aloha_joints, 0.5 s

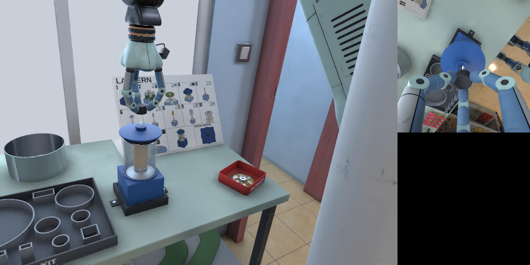R joints -20 22 84 -2 69 -164, 498 175 282, 0 0 -100, -100 -7 0, 24, tips 0 -21 146, 16 10 146, -17 9 147. Torso joints 309. Camera -107 358 503, 79 -46 -41, -46 -88 10
[-0.345, 0.387, 1.466, -0.036, 1.204, -2.859, 0.17, 0.000, -0.021, 0.146, 0.016, 0.010, 0.146, -0.017, 0.009, 0.147, 0.309]

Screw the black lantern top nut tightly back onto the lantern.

[-0.345, 0.397, 1.488, -0.036, 1.171, -2.858, 0.06, 0.000, -0.013, 0.143, 0.008, 0.006, 0.142, -0.006, 0.001, 0.141, 0.309]
